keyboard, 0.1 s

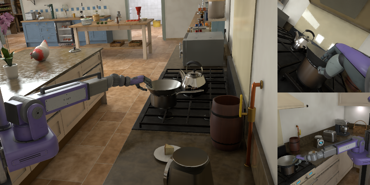R 17 610 1738, 62 77 17, 77 -64 9, 24, tips 15 28 122, 21 67 123, 4 67 123, -13 68 119, -27 70 108. Camera 1661, -2 35 94, 100 7 0

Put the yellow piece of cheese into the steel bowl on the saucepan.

> a7 r10 s5 k2 q1 z3 thumb 0 -1 0 index 0 1 0 middle 0 2 0 ring 0 2 0
